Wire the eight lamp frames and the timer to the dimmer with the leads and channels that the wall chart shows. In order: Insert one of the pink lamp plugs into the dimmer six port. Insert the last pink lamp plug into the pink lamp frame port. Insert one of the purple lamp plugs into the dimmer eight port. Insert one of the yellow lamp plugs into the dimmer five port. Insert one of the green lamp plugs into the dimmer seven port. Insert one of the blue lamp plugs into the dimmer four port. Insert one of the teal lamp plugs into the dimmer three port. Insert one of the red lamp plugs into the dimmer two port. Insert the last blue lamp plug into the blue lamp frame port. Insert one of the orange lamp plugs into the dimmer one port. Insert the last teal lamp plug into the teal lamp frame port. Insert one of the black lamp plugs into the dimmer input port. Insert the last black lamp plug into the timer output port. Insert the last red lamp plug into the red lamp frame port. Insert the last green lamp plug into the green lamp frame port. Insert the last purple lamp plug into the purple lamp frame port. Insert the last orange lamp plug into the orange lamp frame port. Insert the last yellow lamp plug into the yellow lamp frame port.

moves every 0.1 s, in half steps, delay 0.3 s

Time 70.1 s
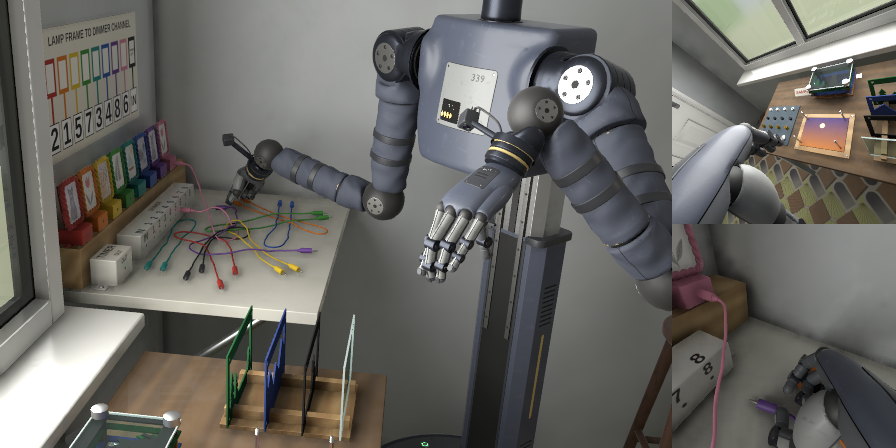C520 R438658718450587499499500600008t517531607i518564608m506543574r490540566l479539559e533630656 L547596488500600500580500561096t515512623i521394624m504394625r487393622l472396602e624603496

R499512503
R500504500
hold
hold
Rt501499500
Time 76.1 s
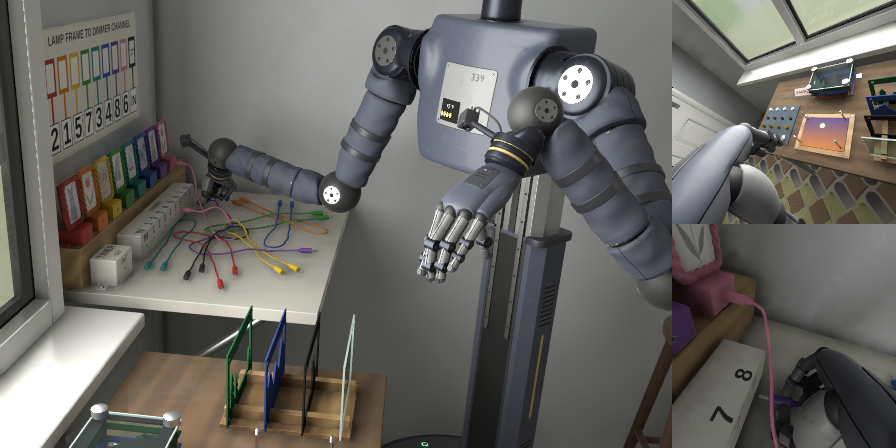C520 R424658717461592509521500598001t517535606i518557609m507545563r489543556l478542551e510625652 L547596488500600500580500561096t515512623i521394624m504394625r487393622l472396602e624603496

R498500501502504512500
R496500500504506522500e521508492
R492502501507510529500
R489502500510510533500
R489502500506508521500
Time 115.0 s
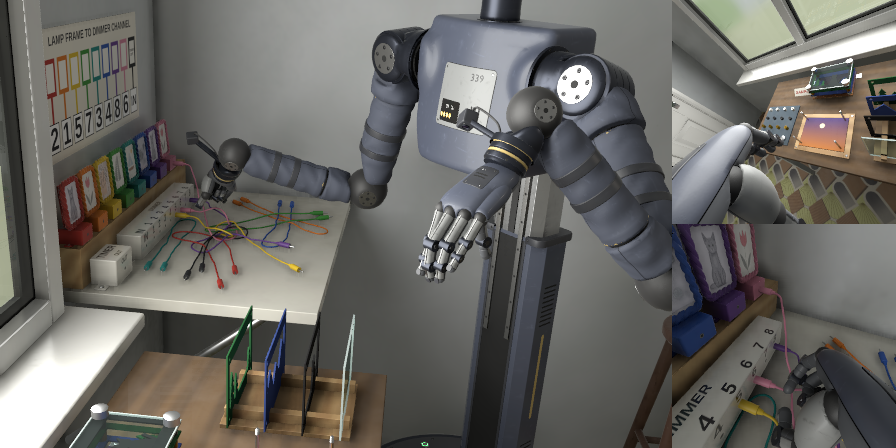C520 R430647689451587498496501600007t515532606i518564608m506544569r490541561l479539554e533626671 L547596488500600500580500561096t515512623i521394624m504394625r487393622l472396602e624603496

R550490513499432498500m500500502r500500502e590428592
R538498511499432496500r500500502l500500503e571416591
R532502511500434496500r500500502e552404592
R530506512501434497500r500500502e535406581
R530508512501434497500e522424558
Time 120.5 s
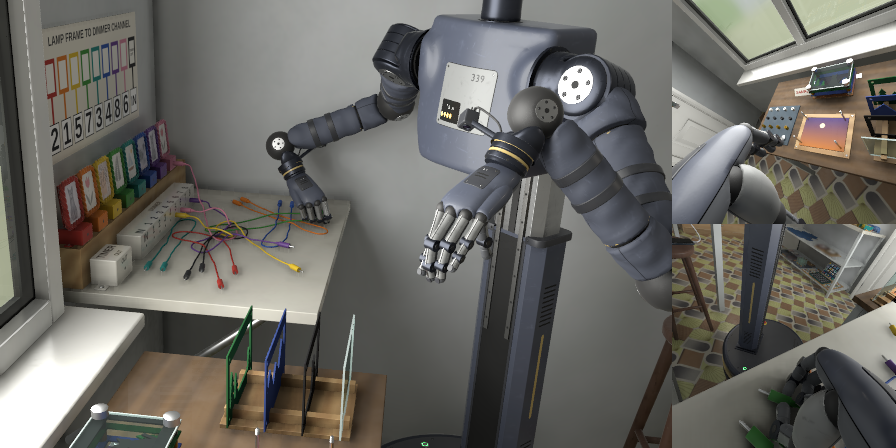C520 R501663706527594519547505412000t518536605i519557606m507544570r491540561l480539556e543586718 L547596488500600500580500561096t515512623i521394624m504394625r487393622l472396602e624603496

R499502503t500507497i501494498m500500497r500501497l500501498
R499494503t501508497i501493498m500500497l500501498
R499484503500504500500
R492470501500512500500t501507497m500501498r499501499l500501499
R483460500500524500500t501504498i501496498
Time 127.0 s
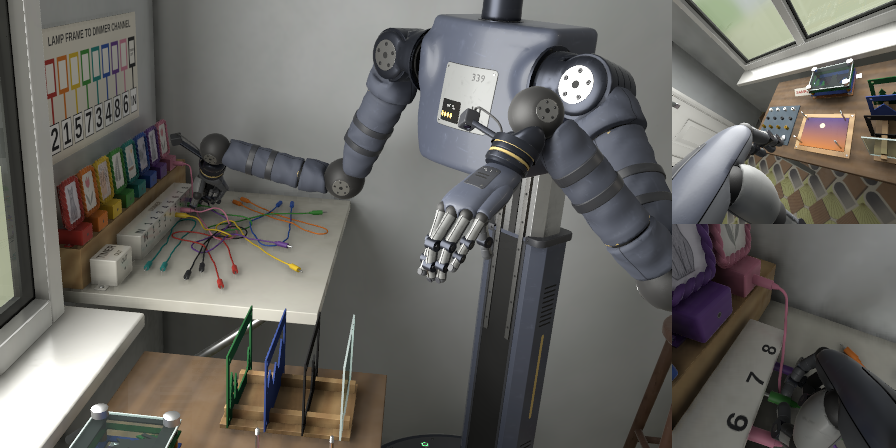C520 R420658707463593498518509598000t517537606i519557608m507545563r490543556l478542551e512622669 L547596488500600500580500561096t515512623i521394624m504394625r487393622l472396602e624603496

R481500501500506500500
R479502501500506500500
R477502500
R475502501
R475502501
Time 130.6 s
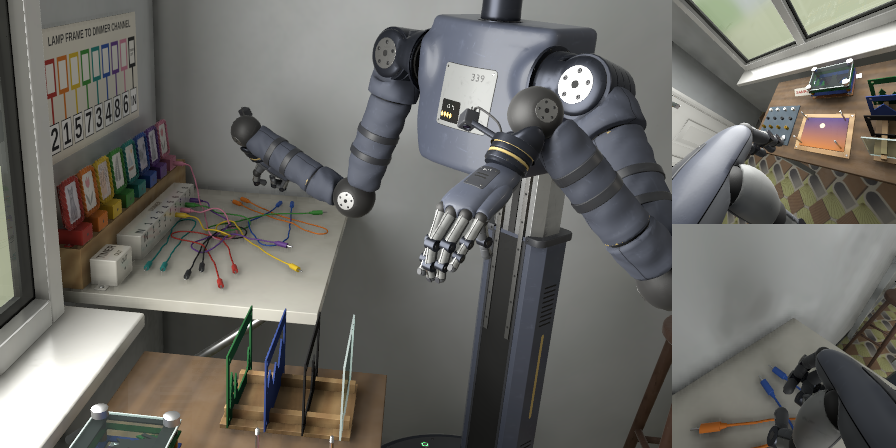C520 R470647721481587545597510522008t518530606i518563608m506543574r490540566l479539560e514627647 L547596489500600500580500561096t515512623i521394624m504394625r487393622l472396602e624603496

R521524505502510499500e491496482
R510512503e497498493
hold
hold
hold
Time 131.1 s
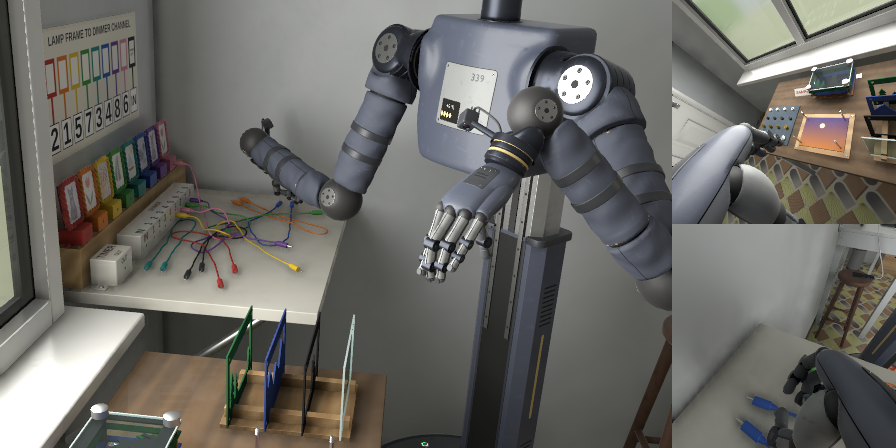C520 R481654724492586550600510499008t518530606i518563608m506543574r490540566l479539560e510625640 L547596489500600500580500561096t515512623i521394624m504394625r487393622l472396602e624603496

R498510511500498500500
R498522522
R500530528500498500500
R500532523
R501528515
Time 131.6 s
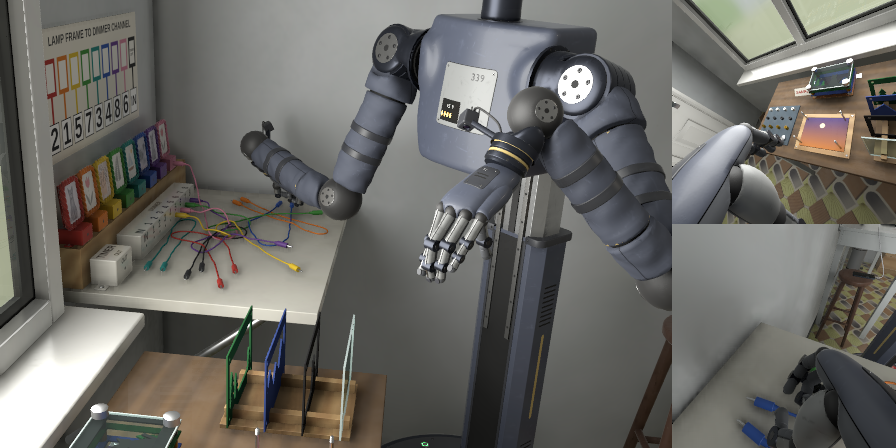C520 R481657726492586550600509500008t518530606i518563608m506543574r490540566l479539560e510625642 L547596488500600500580500561096t515512623i521394624m504394625r487393622l472396602e624603496

R500520506
R501510502
hold
hold
Rt498501500
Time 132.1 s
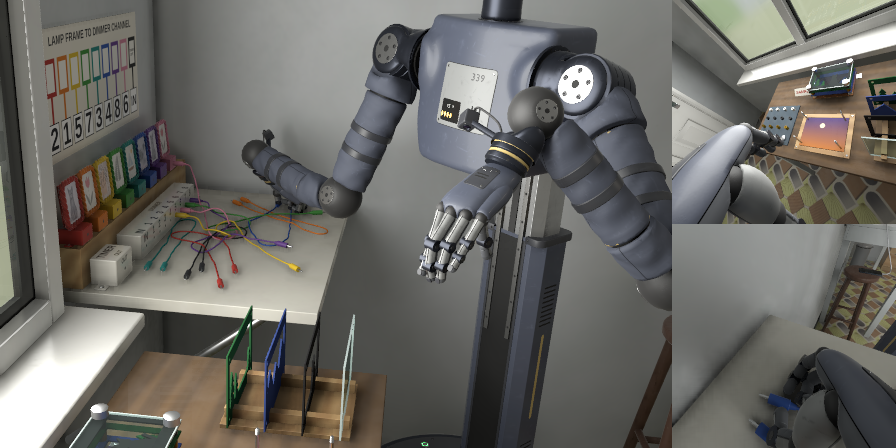C520 R481662730491586551599510501008t519530606i518563608m506543574r490540566l479539560e510625644 L547597488500600500580500561096t515512623i521394624m504394625r487393622l472396602e624603496

hold
hold
Rt499505500i501495499
Ri501495500
Ri500495500
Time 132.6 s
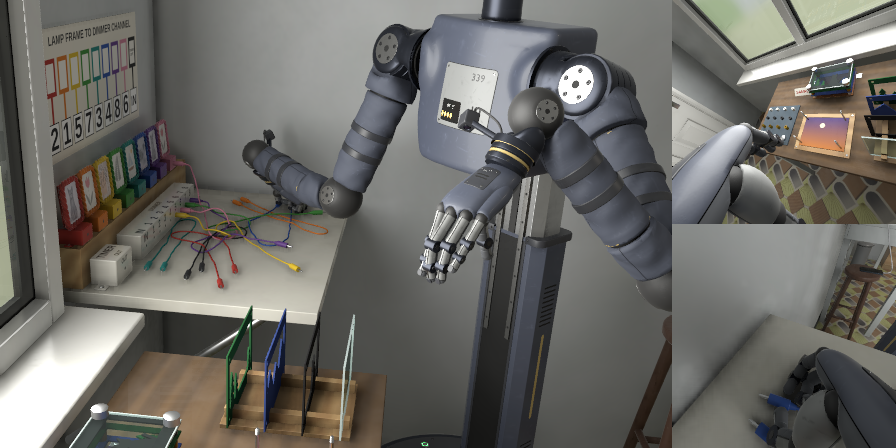C520 R481662730490586551599511501008t518531606i518563608m506543574r490540566l479539560e510626644 L547597488500600500580500561096t515512623i521394624m504394625r487393622l472396602e624603496

Ri500495500
Rt499502500i500495500
Rt499498500i500499499
Rt500502499i501496498m500500499r500500499l500501499
R498508501t500506497i501494496m500500497r500500497l501500497
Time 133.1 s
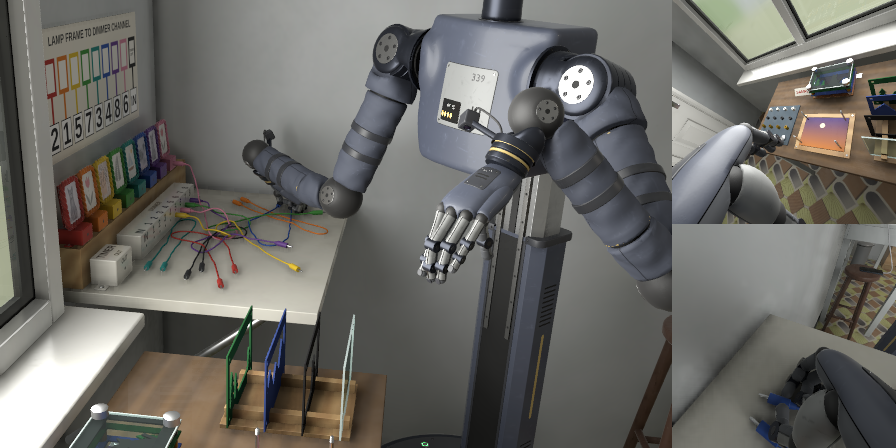C520 R481662730490586551599511501001t518534606i518557608m506543574r490540566l479539560e510626644 L547597488500600500580500561096t515512623i521394624m504394625r487393622l472396602e624603496

Rt500507497i501493497l501500497
Rt500507497m500500497r500500497l501500497
Rm500500497r500500497l501500497
Rt500507497i502492496m500500497r500500497
Rm500500497r500500497l500500498
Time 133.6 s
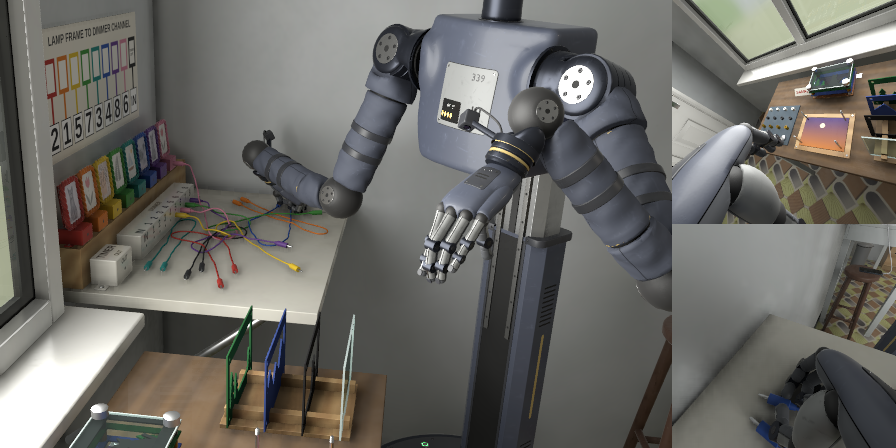C520 R481662730491586551599510501000t519534606i519556608m507544571r490540563l479539556e510626644 L547596488500600500580500561096t515512623i521394624m504394625r487393622l472396602e624603496

R499506498
R499506492m500500497r500501497l500501498
R499502481
R503496469499498496500i500492496m500500497
R511492466500498494500m500501498r499501499l500501499
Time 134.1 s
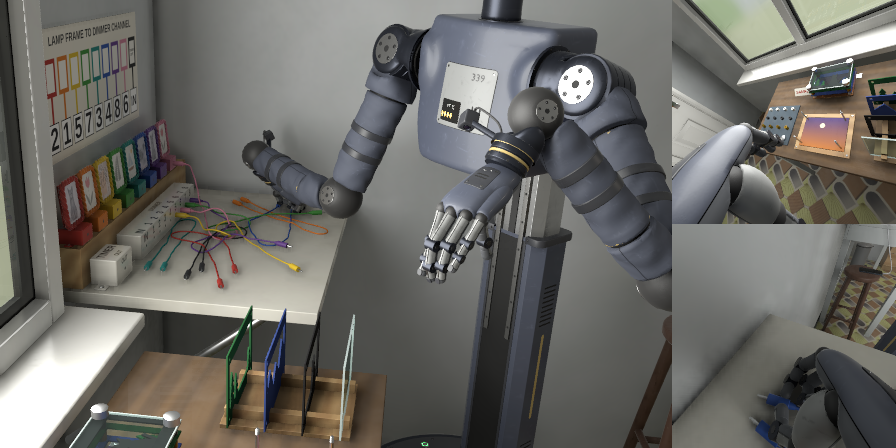C520 R481662729491586551599510501001t519534606i520556608m507544566r490540559l479539553e510626643 L547596488500600500580500561096t515512623i521394624m504394625r487393622l472396602e624603496

R524490474500500487500t500506497i501494496m500501498
R532496482500500483500t500504498i501496498r500501499
R522506492m500500501r500501500l500501500
R509512496m500500502r500501501l500500501
Rm500500502
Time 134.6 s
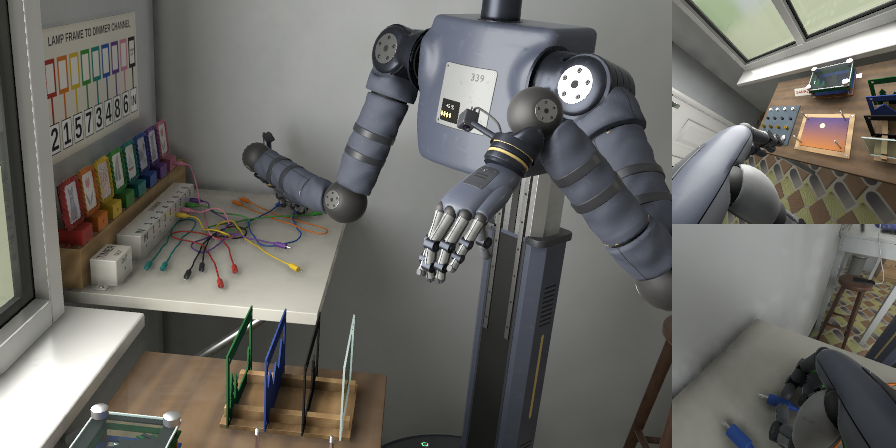C520 R486661722498587550600502502001t518534607i519556608m507545563r490541557l479541551e514627638 L547596488500600500580500561096t515512623i521394624m504394625r487393622l472396602e624603496

Rr500500501
hold
Ri501495497
Rt500506498i501494497
Rt500505498i501495497
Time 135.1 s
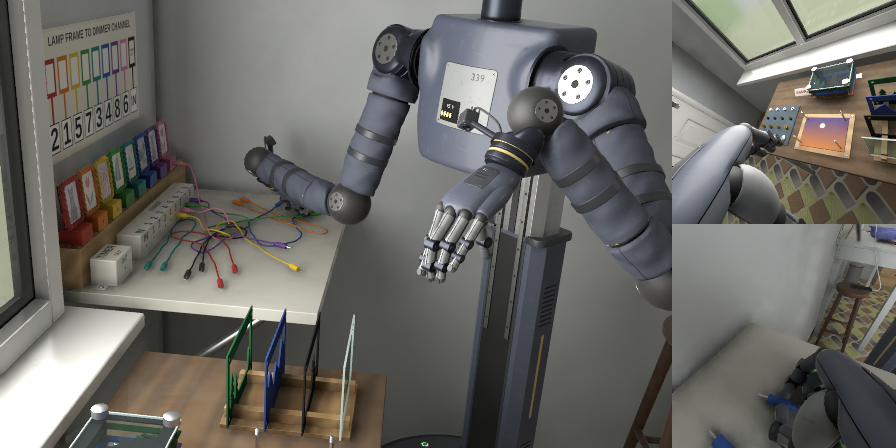C520 R487662722499586550600500502001t518534606i519556608m507545565r490542558l478541552e515627638 L547596488500600500580500561096t515512623i521394624m504394625r487393622l472396602e624603496

Rt499503498i500499498m500499502r500500502l501500502
R500500500499502498500t499499499i499504499m500499507r500497504l500499503
R503498501t499497501i499507500m500499508r500499506l501498504
Rt499496501i499507500m500500503r500499505l500499505
R502498499m500500502r500501504
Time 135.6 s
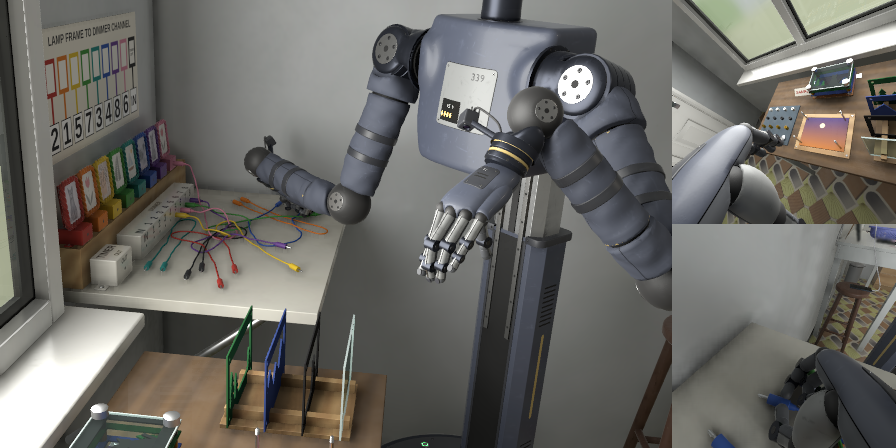C520 R487662722500587550600500501001t518534606i519557607m507543568r490541560l479540554e514627638 L547596488500600500580500561096t515512623i521394624m504394625r487393622l472396602e624603496

R500498500i500501500m500500502r500500502l500500502
R500496500
R499494498
R499488492
R501480485e490496478
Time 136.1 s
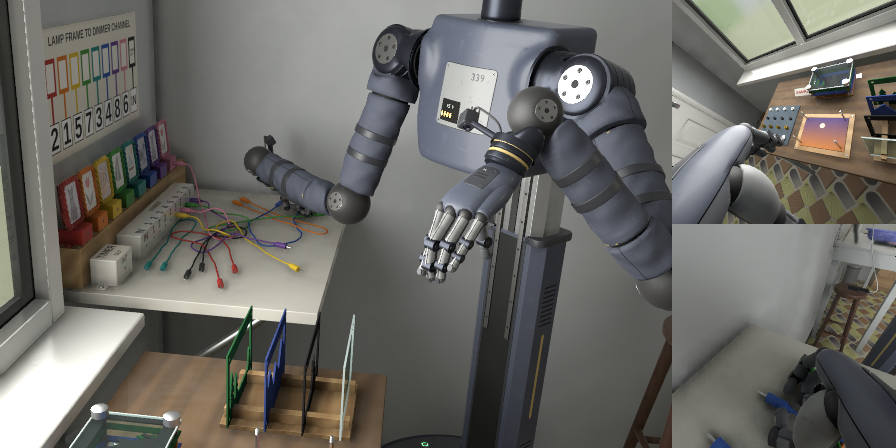C520 R487661722500587550600500501008t517530607i518563608m507543574r490540566l479539559e514627638 L547596488500600500580500561096t515512623i521394624m504394625r487393622l472396602e624603496

R500470478e480490465
R500468477e477486462
R500476483e482488468
R500486489e486492480
hold
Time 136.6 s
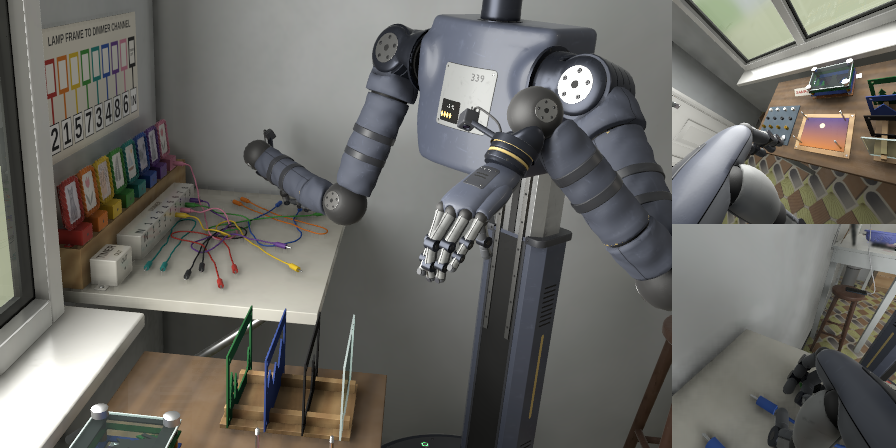C520 R487655718500587550600500501008t517530607i518563608m507543574r490540566l479539559e511625631 L547596488500600500580500561096t515512623i521394624m504394625r487393622l472396602e624603496

hold
R498502501500506500500
R496502501500512500500
R495504504500516500500e467486504
R496504506500518500500e455478500
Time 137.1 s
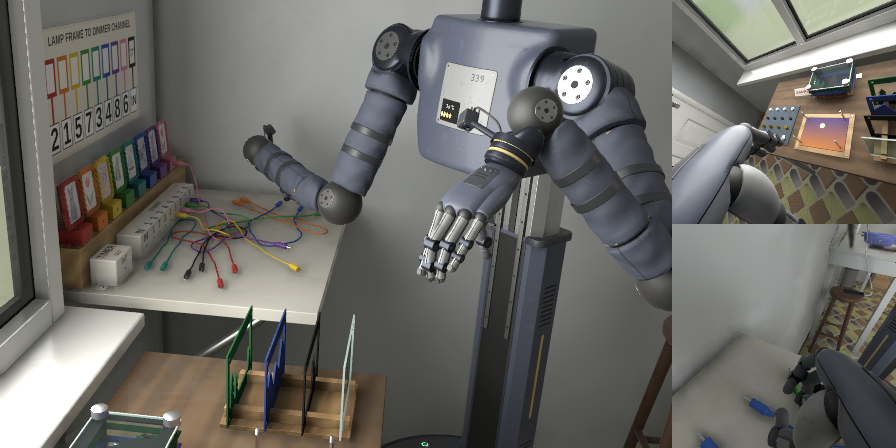C520 R487654716501587550600500499008t517530607i518563608m507543574r490540566l479539559e509624629 L547596488500600500580500561096t515512623i521394624m504394625r487393622l472396602e624603496

R495504504500518500500e457478499
R496502501500514500500
R497502499
hold
hold
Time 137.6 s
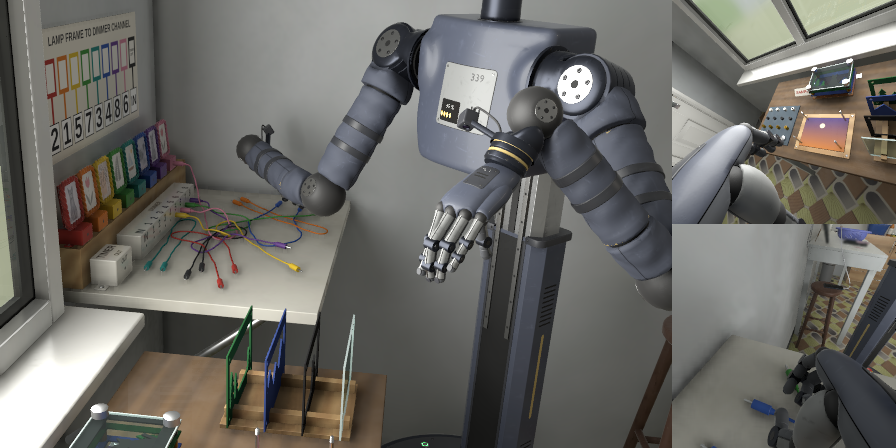C520 R486655717508587549599500484008t517530607i518563608m507543574r490540566l479539559e500619630 L547596488500600500580500561096t515512623i521394624m504394625r487393622l472396602e624603496

R502510512500502500500
R503522525
R504530526
R504532522
R503528514501502502500
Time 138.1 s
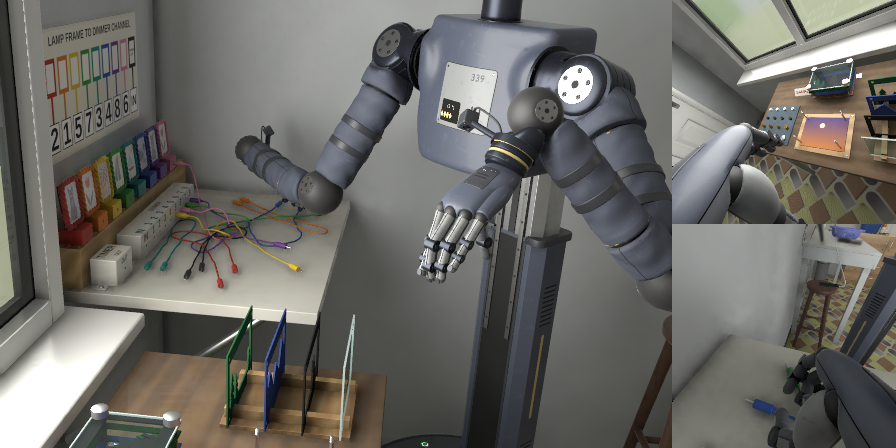C520 R486657719509587549598500483008t517530607i518563608m507543574r490540566l479539559e499619633 L547596488500600500580500561096t515512623i521394624m504394625r487393622l472396602e624603496

R501520508
R501510504500500500500
hold
hold
Rt500504500i500496500
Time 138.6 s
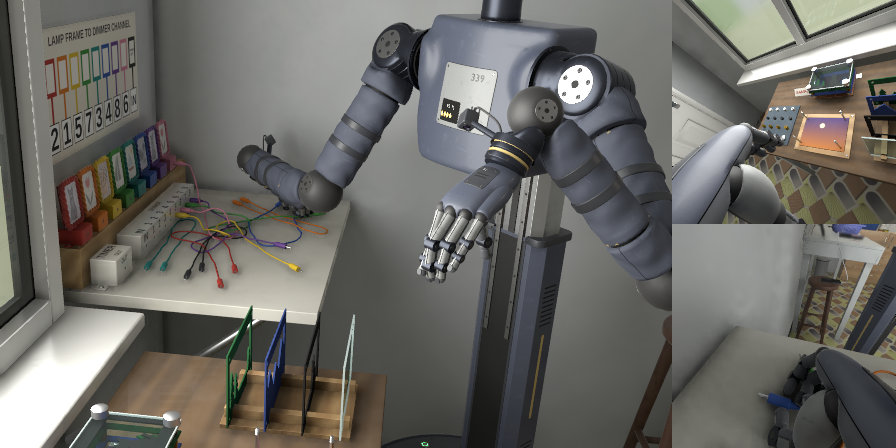C520 R487663723509587549598500482008t517530606i518563608m507543574r490540566l479539559e499620636 L547597488500600500580500561096t515512623i521394624m504394625r487393622l472396602e624603496

Rt500505500i500495500
Ri500495500
Ri501495500
Rt500498500i500499500
Rt500501498i501497498m500500499r500500499
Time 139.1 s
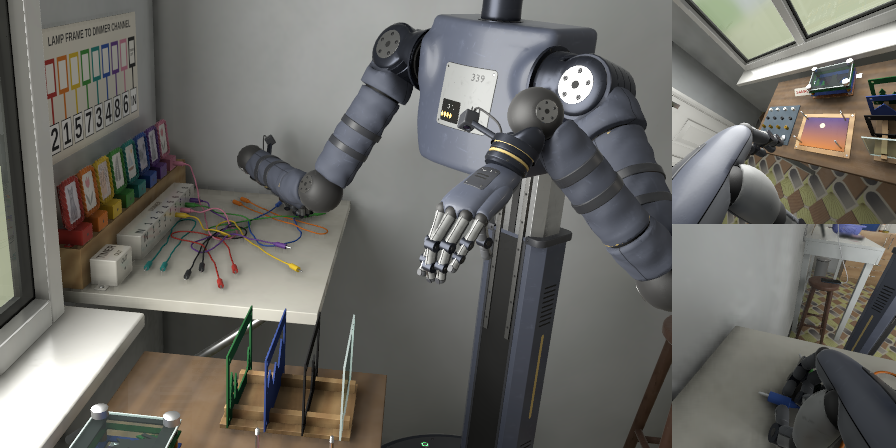C520 R487663723509587549598500482002t518534606i518559608m507543574r490540566l479539559e499620636 L547597488500600500580500561096t515512623i521394624m504394625r487393622l472396602e624603496

Rt500505497i501494497m500500497r500500497l501500498
Rt500507497i501493497
Rm500500497r500500497l501501497
R498504501i501494497m500500497r500500497
Rt501507497m500500497r500500497l500500498
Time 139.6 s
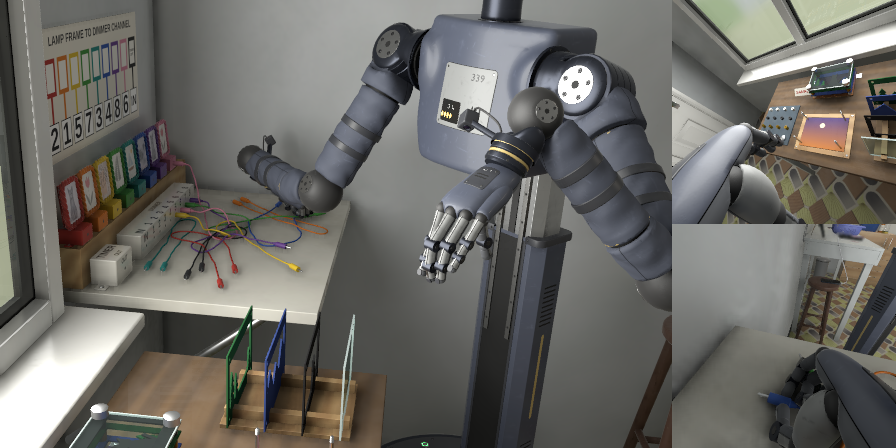C520 R487663723510587549598500482000t518535605i519556607m507543572r490540564l479539558e499620636 L547596488500600500580500561096t515512623i521394624m504394625r487393622l472396602e624603496

Rm500500497r500500497l500500498
hold
Rm500500497r500501497l500501498
hold
Ri501493497m500500497r500501497l500501498
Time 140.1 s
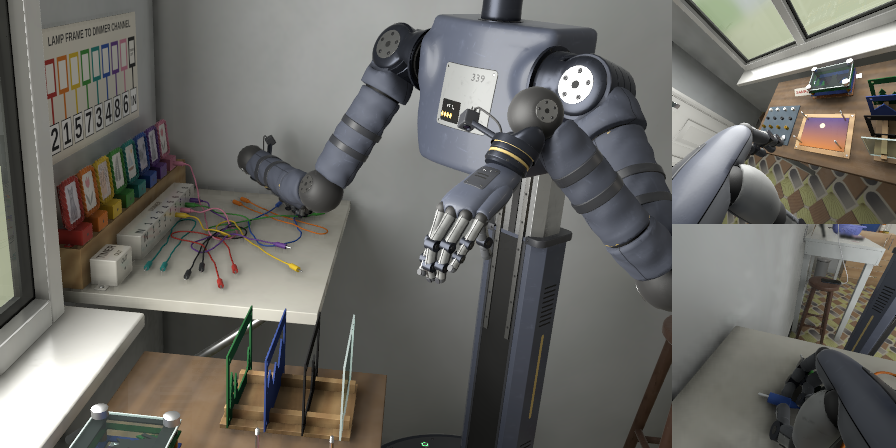C520 R487663723509587549598500482000t518535605i519556607m507543567r490540560l479540554e499620636 L547596488500600500580500561096t515512623i521394624m504394625r487393622l472396602e624603496

hold
hold
Rm500501499r500501499l500501499
R498502501t501508497i502492496
R498494501t501509496i502491496m500501499
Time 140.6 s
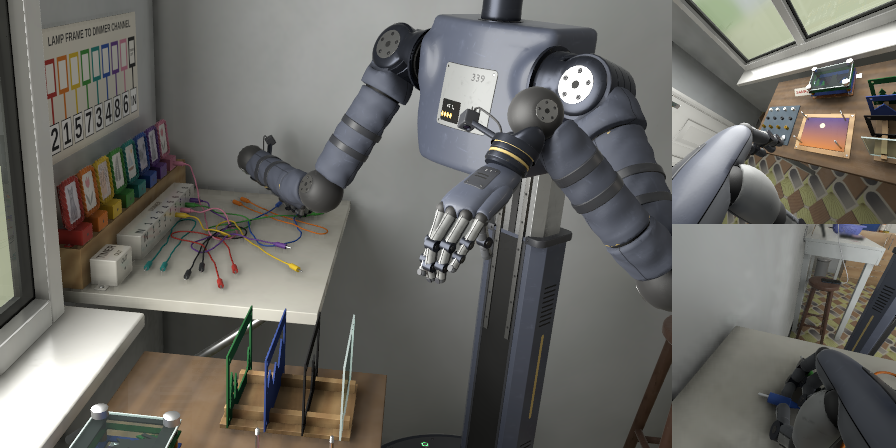C520 R487663723509587549598500482000t518535605i519556607m507543564r490542557l478541552e499620636 L547596488500600500580500561096t515512623i521394624m504394625r487393622l472396602e624603496

R495482498500496500500r499501499
R486464490500488500500t500508497i500492496
R472452476500478500500t500505498i500495497
R453448460500462500500i500496498
R438452449500448500500
R429456443500440500500i501495498m500500501
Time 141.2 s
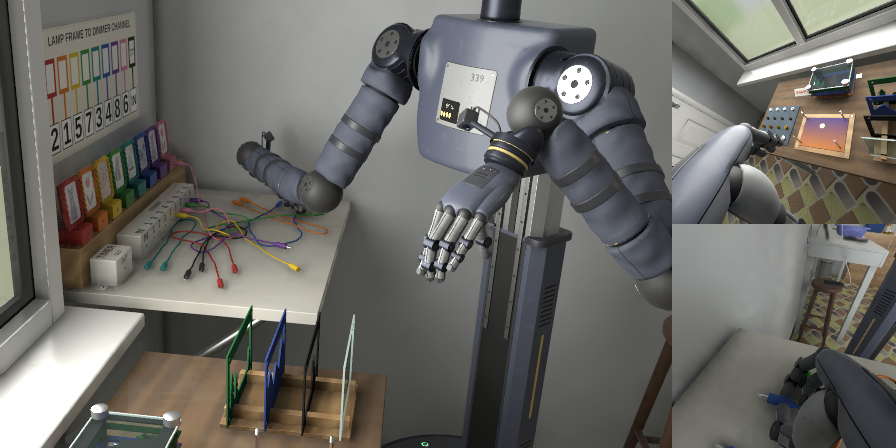C520 R485657722506587549599500488000t517535606i519556608m507545562r490543556l478542551e500620632 L547596489500600500580500561096t515512623i521394624m504394625r487393622l472396602e624603496

R427460442500438500500t501506498i501494497e553516471
R428468444500438500500t501507497i501493496e571532507
R431478447500436500500t501508496e572536533
R430482450499434498500t501509496i502492495m500500499e566532550
R430482450497434499500t501510495i502491494e555526567
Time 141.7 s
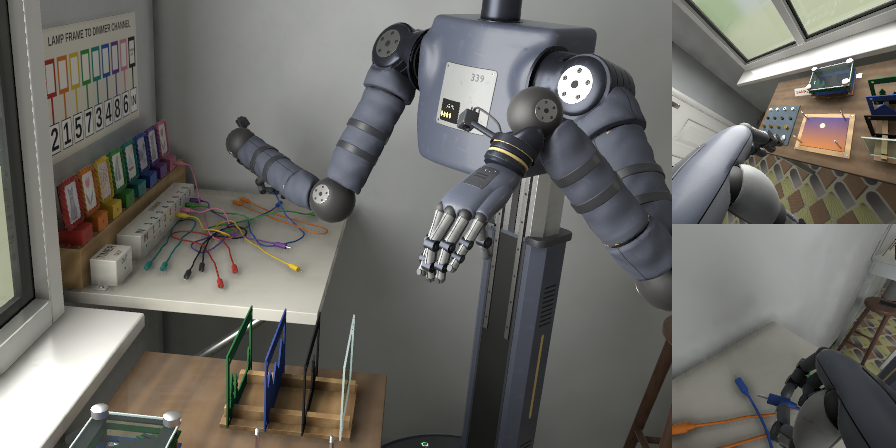C520 R466645707481587546592500538001t517535606i519556608m507545563r489543556l478542551e512623623 L547596488500600500580500561096t515512623i521394624m504394625r487393622l472396602e624603496

R429482448498436501500e542520572
R430484450498436501500e526512552
R430492451499438498500e511506530
R431508453500446500500e507502529
R437536457498458501500e510502554
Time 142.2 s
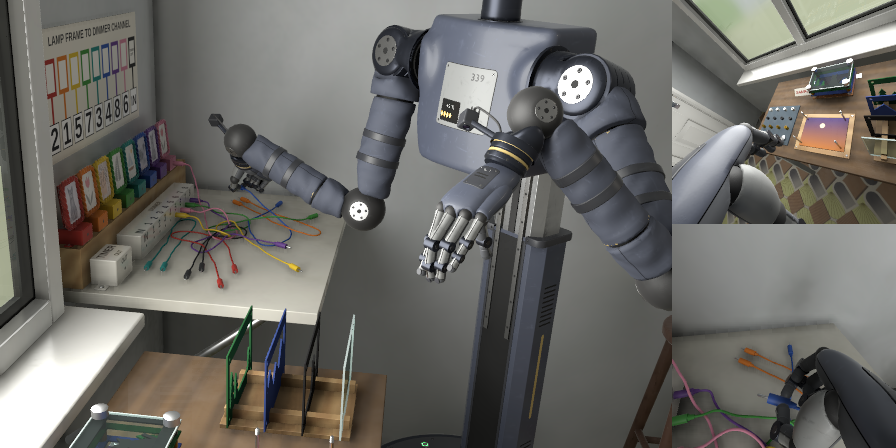C520 R446640691459587527554500584000t517535606i519556608m507545562r489543556l478542551e524629637 L547596488500600500580500561096t515512623i521394624m504394625r487393622l472396602e624603496

R444558464498468501500e507500576
R450570474498478501500e497496582
R456568485498488501500e486492571
R464552496500494500500e481492539
R471534502e481494511
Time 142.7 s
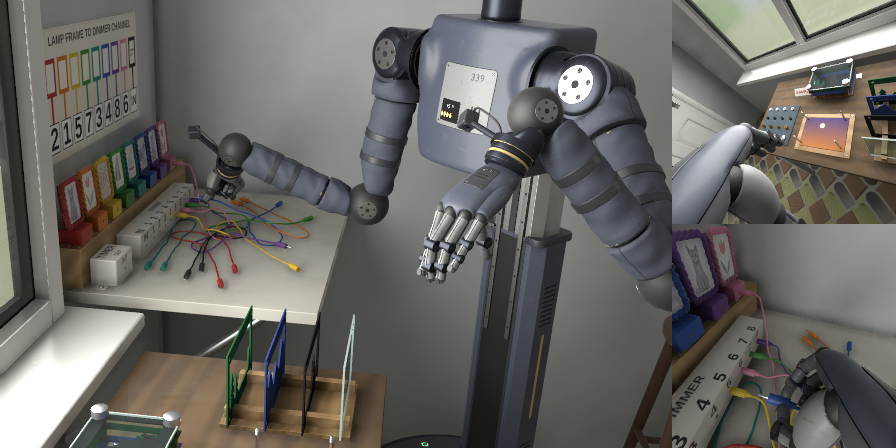C520 R429648678453588508516500599000t517535606i519556608m507545562r489543556l478542551e525629652 L547596488500600500580500561096t515512623i521394624m504394625r487393622l472396602e624603496

R480518503
R488506502t501508496i502492496
Rt501505498i501495498
Rt501504498
Rm500500501
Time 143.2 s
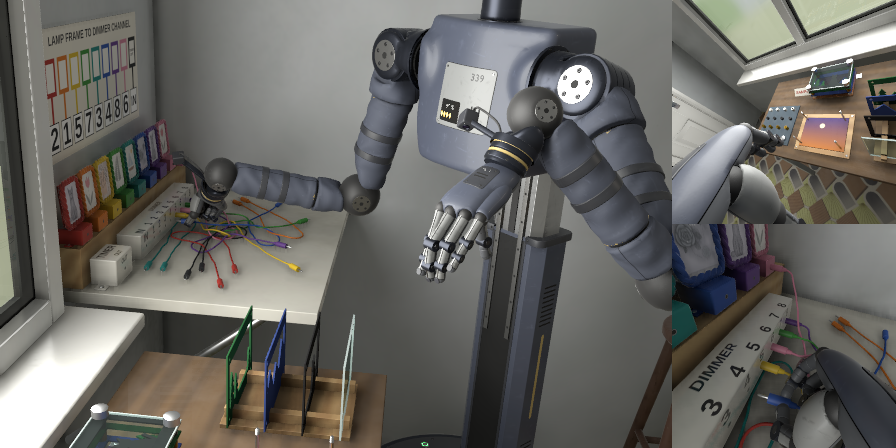C520 R421658677453588506511500599000t517535606i519556608m507545562r489543556l478542551e520628657 L547596488500600500580500561096t515512623i521394624m504394625r487393622l472396602e624603496

hold
hold
R496500501500506504500
R492498501501510508500
R489498500500508506500
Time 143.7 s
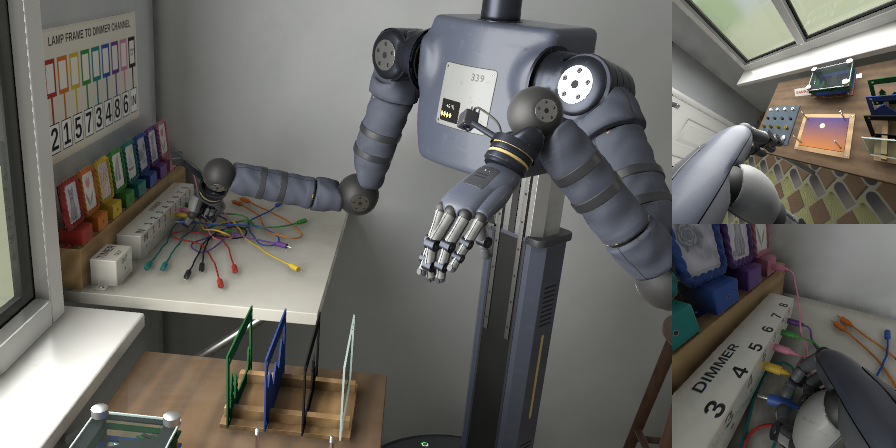C520 R420658677453588506511500599001t518535606i519556608m507545563r489543556l478542551e520628657 L547596488500600500580500561096t515512623i521394624m504394625r487393622l472396602e624603496

R487498500
R488498502501502502500
R490500502
hold
Rt501505498i501495497
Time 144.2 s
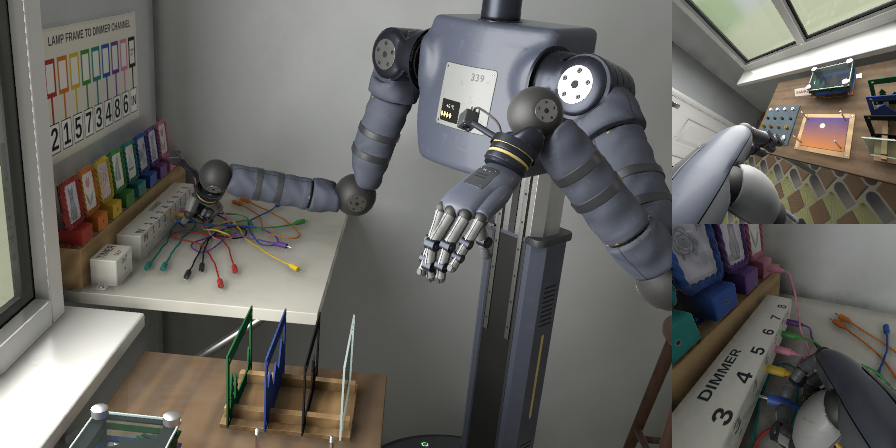C520 R418658678449586508517500599001t518535606i519556608m507545563r489543556l478542551e518627655 L547596488500600500580500561096t515512623i521394624m504394625r487393622l472396602e624603496

Rt501506497i501494496
Rt501507497i501493496
Rt501508496
Rt502509496i502492495
Rt502510495i502491494
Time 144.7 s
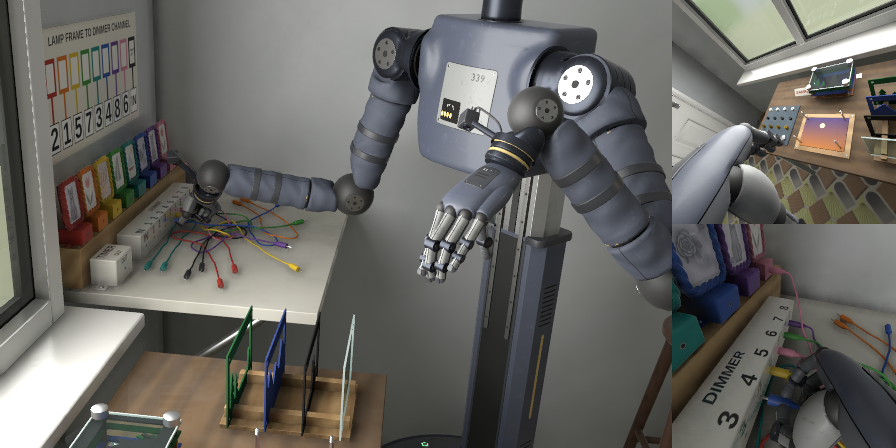C520 R417658678449586509517500599001t517535606i519556608m507545563r489543556l478542551e517627655 L547596488500600500580500561096t515512623i521394624m504394625r487393622l472396602e624603496

Rm500500499
hold
hold
hold
hold
